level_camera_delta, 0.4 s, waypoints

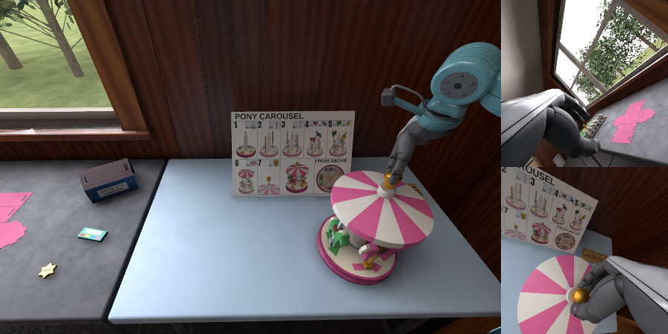R 307 342 362, -21 91 -35, 47 41 78, 28, tips 15 26 124, 21 68 126, 4 68 125. L -573 385 42, -50 76 41, 59 65 -49, 38, tips 15 -20 125, 21 -74 126, 4 -74 126. Base. Head -22 41. Camera 641, 0 66 75, 100 0 0

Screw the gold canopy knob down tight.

R501500500500602499485t502514497i500491498m500497499 Lt500500500i500500500m500500500 B500500500
